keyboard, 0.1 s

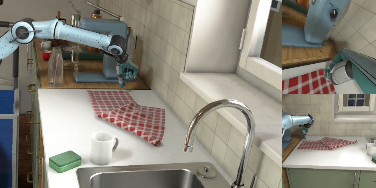R -20 658 1949, 1 100 0, 48 0 87, 0, tips 17 47 148, 20 64 150, 8 52 84, -12 48 75, -26 47 68. Camera 711, 4 34 94, 99 -11 0

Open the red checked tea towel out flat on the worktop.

> d3 f5 w2 z16 thumb 0 -2 1 index 0 2 0 ring 0 0 1
